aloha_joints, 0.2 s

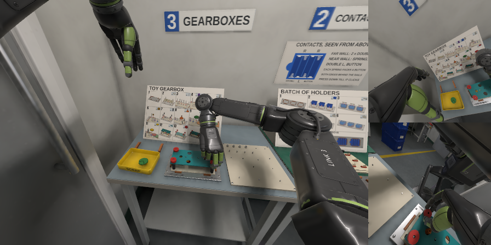R joints 103 53 -100 87 129 -113 -120, 391 -299 63, -2 -2 -100, -95 32 1, 16, tips 15 32 124, 23 63 125, 5 64 125, -10 43 56, -22 41 51. L joints 132 -10 -82 32 96 -92 27, 523 -82 390, -1 0 -100, -94 34 1, 96, tips 15 12 123, 21 -106 124, 4 -106 125, -13 -107 121, -28 -104 102. Torso joints 258. Base. Camera 104 -41 445, 79 -37 -50, -42 -91 0
[2.301, -0.168, -1.424, 0.552, 1.680, -1.600, 0.466, 1.00, 0.015, 0.012, 0.123, 0.021, -0.106, 0.124, 0.004, -0.106, 0.125, -0.013, -0.107, 0.121, -0.028, -0.104, 0.102, 1.802, 0.921, -1.754, 1.526, 2.251, -1.976, -2.095, 0.17, 0.015, 0.032, 0.124, 0.023, 0.063, 0.125, 0.005, 0.064, 0.125, -0.010, 0.043, 0.056, -0.022, 0.041, 0.051, 0.258, 0.000, 0.000, 0.000]

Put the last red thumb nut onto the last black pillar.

[2.301, -0.170, -1.424, 0.550, 1.680, -1.600, 0.465, 1.00, 0.015, 0.012, 0.123, 0.021, -0.106, 0.124, 0.004, -0.106, 0.125, -0.013, -0.106, 0.121, -0.028, -0.103, 0.103, 1.800, 0.957, -1.746, 1.531, 2.274, -1.922, -1.991, 0.01, 0.017, 0.049, 0.118, 0.022, 0.054, 0.122, 0.006, 0.055, 0.120, -0.010, 0.044, 0.055, -0.021, 0.041, 0.052, 0.258, 0.000, 0.000, 0.000]
